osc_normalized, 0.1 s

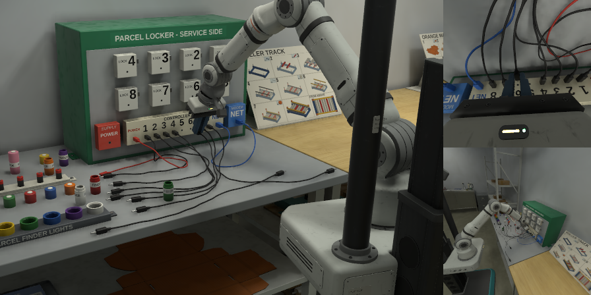R 715 243 85, 45 12 -88, -26 96 0, 11. Base. Camera -940 721 618, 90 -30 -33, -31 -95 2

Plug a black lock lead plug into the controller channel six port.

[0.022, 0.007, 0.000, -0.004, 0.005, -0.007, 1.00, 0.000, 0.000, 0.000]
